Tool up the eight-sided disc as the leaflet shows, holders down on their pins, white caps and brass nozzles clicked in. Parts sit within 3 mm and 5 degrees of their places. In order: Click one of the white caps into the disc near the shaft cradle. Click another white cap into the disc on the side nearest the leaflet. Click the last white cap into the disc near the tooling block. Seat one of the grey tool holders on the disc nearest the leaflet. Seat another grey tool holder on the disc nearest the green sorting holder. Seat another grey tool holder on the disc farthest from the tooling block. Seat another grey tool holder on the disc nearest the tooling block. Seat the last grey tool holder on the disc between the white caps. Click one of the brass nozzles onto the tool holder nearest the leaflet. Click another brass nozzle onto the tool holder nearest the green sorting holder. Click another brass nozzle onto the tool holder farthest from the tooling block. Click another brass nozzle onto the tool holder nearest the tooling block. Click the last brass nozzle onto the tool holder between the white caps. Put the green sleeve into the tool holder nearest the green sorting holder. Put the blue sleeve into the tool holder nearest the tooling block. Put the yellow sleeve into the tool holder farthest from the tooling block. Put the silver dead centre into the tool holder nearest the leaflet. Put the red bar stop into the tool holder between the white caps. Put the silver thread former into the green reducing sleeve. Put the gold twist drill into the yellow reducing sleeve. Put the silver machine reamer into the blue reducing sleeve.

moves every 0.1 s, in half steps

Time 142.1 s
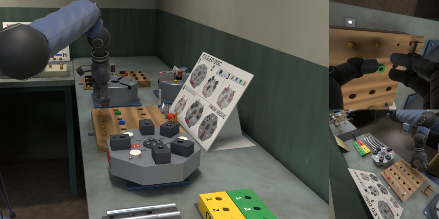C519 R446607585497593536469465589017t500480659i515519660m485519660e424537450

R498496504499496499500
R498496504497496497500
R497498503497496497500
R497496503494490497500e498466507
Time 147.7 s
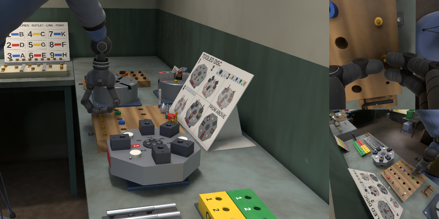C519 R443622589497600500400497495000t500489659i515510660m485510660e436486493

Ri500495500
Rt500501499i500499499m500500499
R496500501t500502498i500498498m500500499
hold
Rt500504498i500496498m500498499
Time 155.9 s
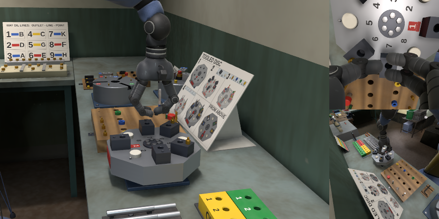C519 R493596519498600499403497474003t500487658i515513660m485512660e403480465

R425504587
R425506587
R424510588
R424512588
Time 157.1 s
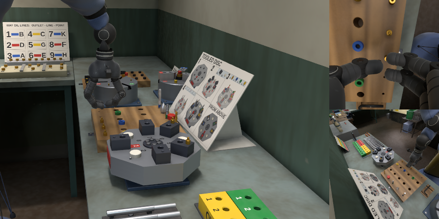C519 R449611571498600498403497474003t500487658i515513660m485512660e418480478

R477550525
R490534510
R497514503
R497502500
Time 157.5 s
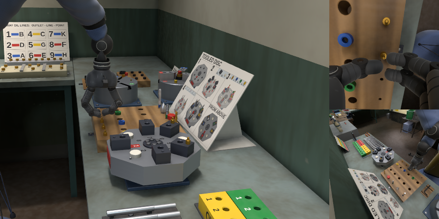C519 R446619574497600499403497474003t500487658i515513660m485512660e424483480

hold
hold
R499502501
R499506501
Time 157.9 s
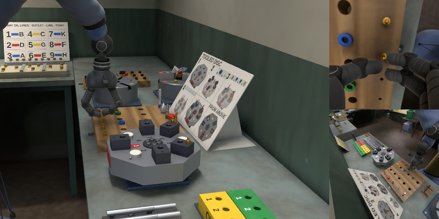C519 R446619574497600499403497474003t500487658i515513660m485512660e424484480

R499508501
R499508501
R499508501
R497506500
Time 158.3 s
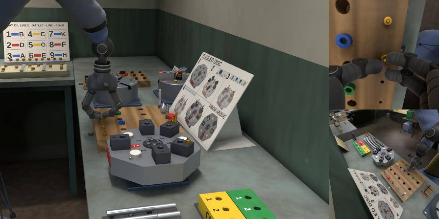C519 R446622574497600499403497474003t500487658i515513660m485512660e426485481

hold
hold
hold
Rt500504500i500495500m500495500
hold
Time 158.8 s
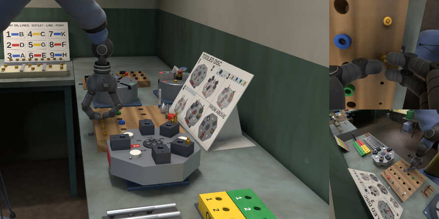C519 R446622574497600499403497474002t500487658i515512660m485511660e426485481

Rt500504500
Rt500499500i500500499m500501500
Rt500501498i500499498m500500499
hold
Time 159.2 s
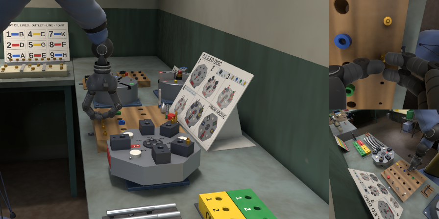C519 R446622574497600499403497474000t500489658i515510660m485508660e426485481

Rt500503499i500498499m500498499
R499490501
R499478501
R499462499
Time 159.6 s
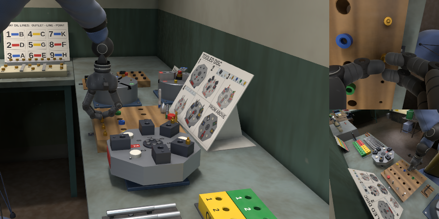C519 R446621574497600499403497474000t500490658i515510660m485507659e425484480

R500446494i500497499
R508436479
R522430457
R536434433
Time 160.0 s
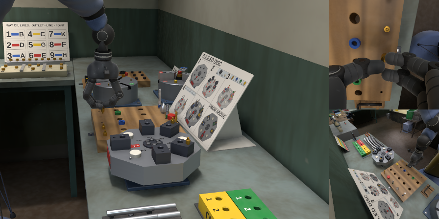C519 R449608569497600500403497474000t500490658i515510660m485507659e416481474

R543444421
R548458414e447500459
R549466412
R549472409
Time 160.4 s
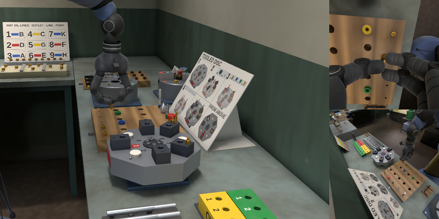C519 R459599551496600501403497474000t500490658i515510660m485507659e403482463

R549478407e461490482
R551482405e455458507
R551484405e460456516
R549484407e473476506
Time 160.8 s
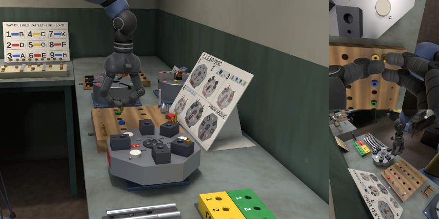C519 R470595531496600500403496474000t500490658i515510660m485507659e394476462

R551488405
R552492404
R551494402
R550494404
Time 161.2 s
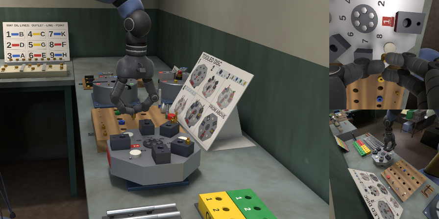C519 R482593511496600501403496474000t500490658i515510660m485507659e391475461

R551496405
R551500405
R552502404
R551504405
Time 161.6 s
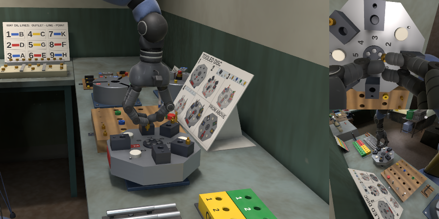C519 R493593491496600500403496474000t500490658i515510660m485507659e393476461

R548506408
R540512423
R527518450
R512516475
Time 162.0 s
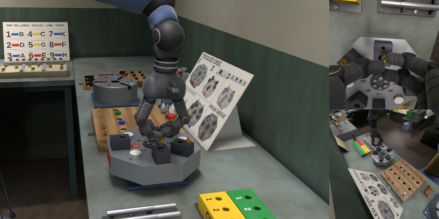C519 R502596475496600500403496474000t500490658i515510660m485507659e398478462

hold
R497498500
hold
R497498500
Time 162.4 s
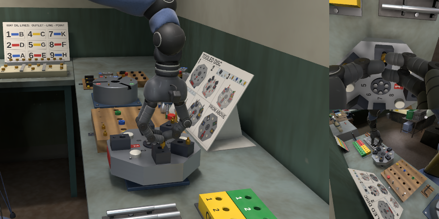C519 R503597474497600499403497474000t500490658i515510660m485507659e398479462

R497500500
R497504500
R499504501
R499502501
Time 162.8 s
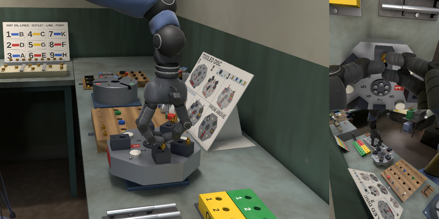C519 R503598474497600499403497474000t500490658i515510660m485507659e399479462

R497500500
R497500500
R496500501
R496502501
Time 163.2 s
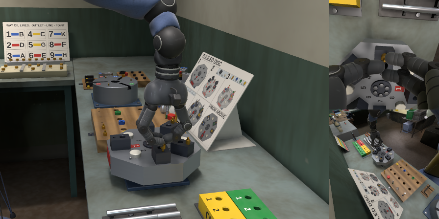C519 R503599474497600499403497474000t500490658i515510660m485507659e399480462

hold
hold
hold
R497504500
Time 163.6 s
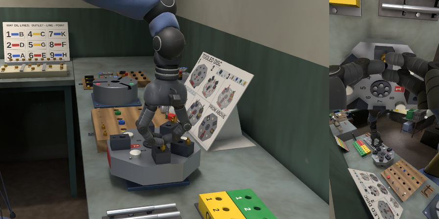C519 R503600474497600499403497474000t500490658i515510660m485507659e399480462

R497510500
R497516500
R497522500
R497528500
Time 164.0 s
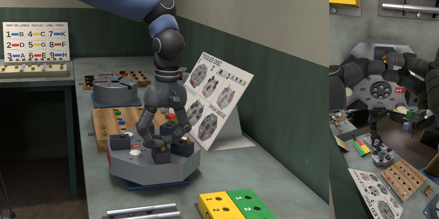C519 R503601474497600499403497474000t500490657i515511659m485507659e399481461

R497532500
R497524500
R497522500
R497512500
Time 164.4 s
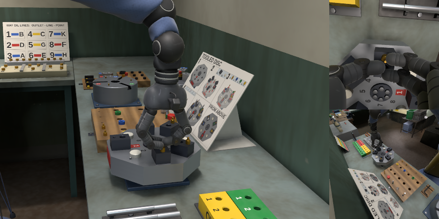C519 R503602474498600499403497474000t500490656i515512658m485507659e400481461

R497502500
R497498500
R497496500
hold
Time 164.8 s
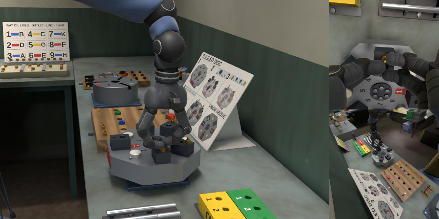C519 R503602473497600499403497474000t500490658i515511659m485507659e399481461

hold
R497498500
R497496500t500501500i500499500
Rt500499500i500501500m500501500
R496492501t500498500i500503500m500502500
R493480507
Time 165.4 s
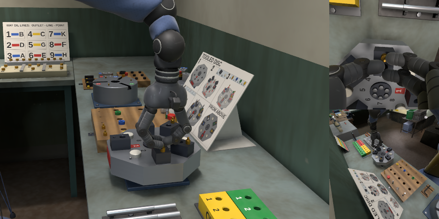C519 R502601474497600499403497474000t500489658i515512660m485508659e399480461

R487468521t500498500i500501500m500504500
R467468550i500499500m500503501
R451476576t500499500m500503501
R442486590t500499500
